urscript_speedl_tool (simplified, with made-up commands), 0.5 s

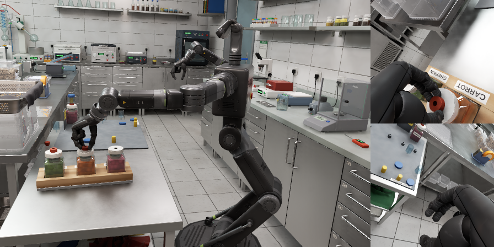R -29 282 2162, 0 100 0, -100 0 4, 30, tips 15 25 125, 24 69 126, 6 69 125, -10 40 66, -21 39 60. L -364 435 1204, -2 100 -3, 97 1 -24, 19, tips 13 -27 124, 24 -60 125, 6 -61 125, -10 -44 56, -22 -42 51. Base. Camera 585, 1 26 96, 100 -5 0

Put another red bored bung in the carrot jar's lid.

right: speedl(in_tool([0.000, 0.000, 0.000, 0.00, 0.00, 0.00]), a=5)
right: rq_move(175)
right: set_thumb([0.000, 0.000, 0.000])
right: set_index([0.000, 0.000, 0.000])
right: set_middle([0.000, 0.000, 0.000])
right: set_ring([0.000, 0.000, 0.000])
right: set_little([0.000, 0.000, 0.000])
left: speedl(in_tool([0.000, 0.000, 0.000, 0.00, 0.00, 0.00]), a=5)
left: rq_move(162)
left: set_thumb([0.003, 0.018, 0.000])
left: set_index([0.001, -0.027, 0.000])
left: set_middle([0.000, -0.025, 0.000])
left: set_ring([0.000, 0.004, 0.006])
left: set_little([0.001, 0.004, 0.006])
set_base([0.000, 0.000, 0.000])
